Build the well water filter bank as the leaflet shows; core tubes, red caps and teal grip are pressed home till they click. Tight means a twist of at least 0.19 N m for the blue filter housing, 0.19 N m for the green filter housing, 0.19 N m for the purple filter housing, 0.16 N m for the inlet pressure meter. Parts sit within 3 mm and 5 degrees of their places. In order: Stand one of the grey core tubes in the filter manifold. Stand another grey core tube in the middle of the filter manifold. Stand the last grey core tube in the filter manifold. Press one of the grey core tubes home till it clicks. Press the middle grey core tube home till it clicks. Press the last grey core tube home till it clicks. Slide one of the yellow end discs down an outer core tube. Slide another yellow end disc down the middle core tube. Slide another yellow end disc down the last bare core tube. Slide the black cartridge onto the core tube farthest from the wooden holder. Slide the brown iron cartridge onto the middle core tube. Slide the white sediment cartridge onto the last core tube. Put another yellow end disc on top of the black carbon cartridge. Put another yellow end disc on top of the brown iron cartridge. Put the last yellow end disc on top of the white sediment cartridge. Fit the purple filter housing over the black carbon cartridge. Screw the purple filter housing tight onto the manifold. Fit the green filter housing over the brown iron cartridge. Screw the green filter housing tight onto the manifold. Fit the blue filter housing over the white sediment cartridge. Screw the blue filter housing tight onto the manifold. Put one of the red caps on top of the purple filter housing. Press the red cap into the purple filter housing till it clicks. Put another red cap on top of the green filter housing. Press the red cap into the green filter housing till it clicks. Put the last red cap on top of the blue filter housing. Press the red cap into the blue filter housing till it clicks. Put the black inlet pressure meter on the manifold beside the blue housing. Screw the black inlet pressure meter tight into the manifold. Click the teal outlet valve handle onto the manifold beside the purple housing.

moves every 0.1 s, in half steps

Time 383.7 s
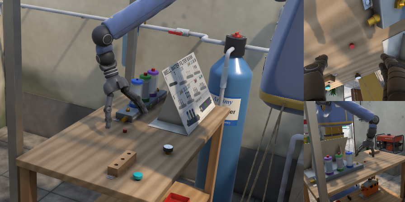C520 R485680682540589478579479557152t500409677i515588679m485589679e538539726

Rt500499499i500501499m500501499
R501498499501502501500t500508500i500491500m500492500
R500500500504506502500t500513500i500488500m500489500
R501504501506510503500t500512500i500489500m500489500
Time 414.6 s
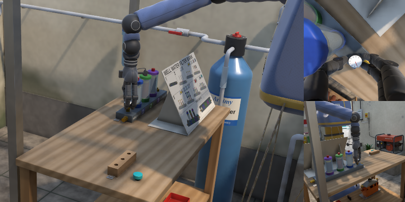C520 R485680722501600499534499406037t500470676i515530678m485529678e575549757

R499494496500402500500m500502500
R500496497500398500500t500498500
R502496496500398500500m500501500
R502496496500400500500t500498500e476470489
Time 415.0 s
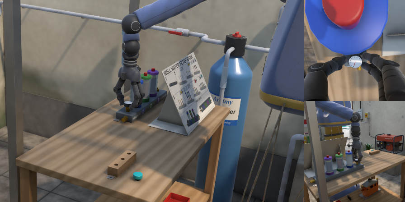C520 R485680722502600499584498445041t500468676i515532678m485531678e572542756

R499496496501398501500t500504500i500495500m500496500
R502496496501398501500
R502496496500412500500i500495500
R500496497500452500500t500504500i500495500m500496500
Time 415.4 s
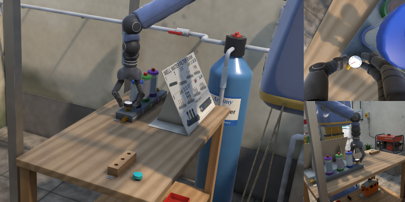C520 R485680721501600500597499523034t500471676i515528678m485528678e569535755

R501498499500484500500t500504501i500499500m500500501
Rm500501500
R500498497500516500500t500503499i500496499m500497499
R501498499500554500500t500507497i500492498m500492498e504516502
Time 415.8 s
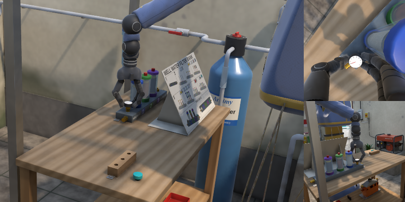C520 R484680721501600500596499529032t500473677i515528679m485528678e568535754

R501498499500588500500t500512495i500488496m500488496
R501498499501600501500m500489497
R501496499501602501500t500513496i500488497m500489497
R501496499500602500500
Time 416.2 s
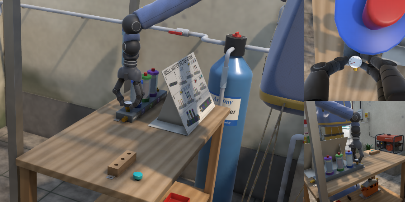C520 R485680722501600500591499459030t500474676i515526678m485526677e572541756

R501496499500600500500t500512496i500490497m500491497e506532500
R500496497500600500500t500505499i500496499m500496499
R502498496501602501500t500499500i500500499m500501500
R502496496501580501500t500498500i500502500m500502500
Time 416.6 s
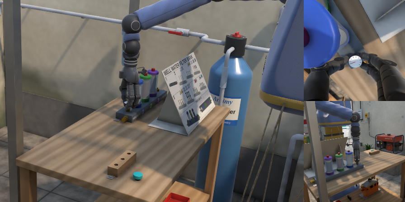C520 R485680722501600500539500408031t500473676i515526678m485527678e575548757

R500498497500538500500t500497500i500503500m500503500
R499498499500488500500t500497500i500504500m500504500
R500498497501438499500t500497500i500504500m500503500e487480495
R500496497501408499500
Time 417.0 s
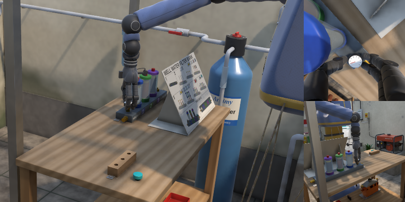C520 R485680722501600500541500409039t500469677i515530678m485530678e574548757

R499494496500400500500t500498500m500501500
R502496496500400500500m500501500e483470494
R502496496500398500500
R499496496500398500500t500503500i500497500m500497500
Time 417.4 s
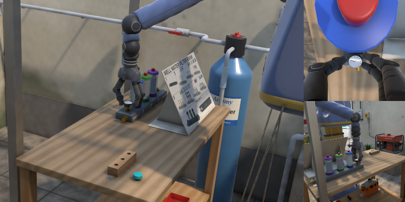C520 R485680721501600501592499461042t500467677i515532678m485531678e571541756

R500496497500400500500t500505500i500495500m500496500
R502496496500402500500t500505500
R502496496500430500500t500505500i500495500m500496500e483478491
R500496497500468500500t500505500i500495500m500501500
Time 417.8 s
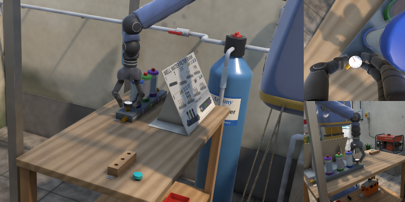C520 R485680721501600501597499522034t500472677i515528678m485528678e568535754

Rt500503499i500498499m500498499
Rt500507497i500494498m500494498
R501498499500530500500t500511496i500491497m500490498
R501496499500570500500m500491498
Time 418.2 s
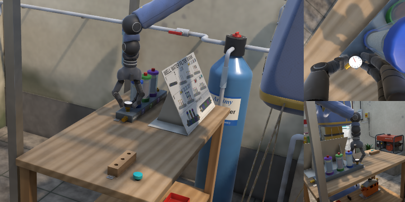C520 R484680721501600501598499522031t500474676i515527678m485527677e568535754

R501496499500594500500t500512496i500490497m500490498
R501496499501600501500t500513496i500490497
R503496497501602501500e513532505
R501496499500602500500
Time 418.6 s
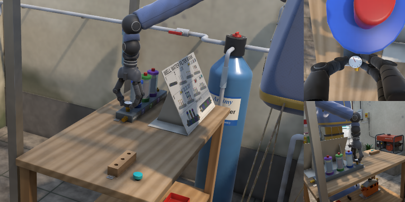C520 R485680722501600501588499452030t500474676i515526678m485527678e572542756

R500496497500602500500t500509497i500493498m500493498
R502496496501600501500t500503499i500498499m500498499
R502498496501596501500t500499500i500501500m500501500e508530500
R502496496500564500500t500498500i500502500m500502500
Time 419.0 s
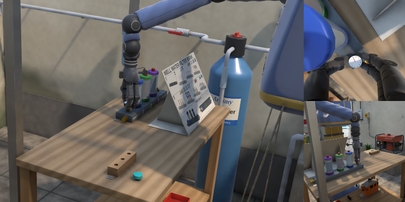C520 R485680722501600500541500409031t500473676i515526678m485527678e575548757

R500496497500520500500t500497500i500504500m500504500
R500498497500466500500t500497500i500504500m500504500
R500498497500424500500t500497500m500502500
R499496496500404500500t500497500m500501500e479474492
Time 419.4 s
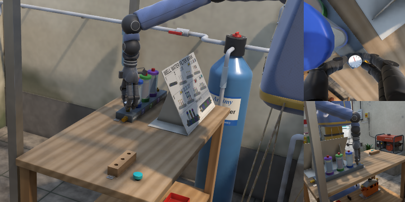C520 R485680722501600500548500412039t500469677i515531678m485531678e574547757

R502496496500398500500i500501500m500501500
R499494496500398500500
R502496496500400500500t500499500
R500496497500400500500t500505500i500495500m500496500e481472491
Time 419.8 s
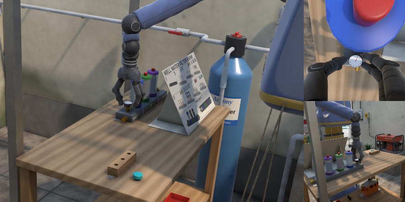C520 R484680721501600500592499460042t500467677i515531678m485532678e571541756

R503498497500398500500
R500496497500408500500
R502496496500446500500t500505500i500495500m500496500
R500496497500482500500t500499500i500495500m500496500
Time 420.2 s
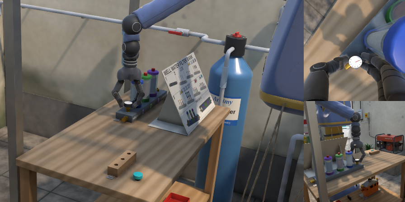C520 R485680721501600501596499528033t500472677i515528678m485528678e568535754

R501498499500498500500t500503499i500497499m500498499
Rt500508497i500494498m500495498
R500498497500510500500t500514495i500491497m500492497
R500496497500546500500m500491498
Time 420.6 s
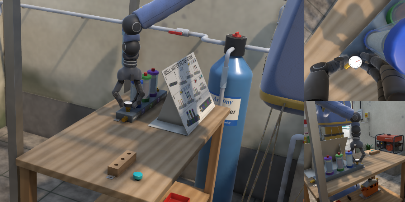C520 R485680721501600500596499527030t500473676i515526678m485527677e568535754

R501496499501582501500t500513496i500490497m500490498e510526505
R501496499501598501500
R501496499500600500500
R501496499500602500500
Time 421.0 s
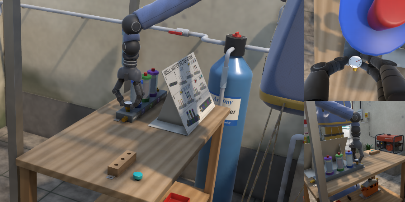C520 R485680722501600500593499462030t500474676i515526678m485527678e571541756

R500496497501600501500e510534502
R502496496501602501500t500506498i500495499m500495499
R502496496501602501500t500499500i500499500m500499500
R500496497500586500500t500499500i500502500m500502500e504526499
